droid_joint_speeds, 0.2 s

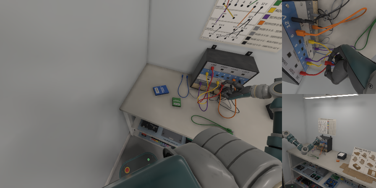R joints -39 41 72 95 91 -84 128, 296 -597 193, 96 24 -13, -14 -1 -99, 0, tips 17 35 107, 20 55 108, 7 45 63, -10 43 55, -22 42 50. Torso joints 721. Base. Camera 117 -33 632, 54 -21 -82, -37 -93 0

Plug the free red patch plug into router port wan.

[0.15, 0.03, -0.25, -0.24, -0.04, 0.14, -0.09, 1.00, 0.000, 0.000, 0.000, 0.000, 0.000, 0.000, 0.000, 0.000, 0.000, 0.000, 0.000, 0.000, 0.000, 0.000, 0.000, 0.000, 0.000, 0.000, 0.00]
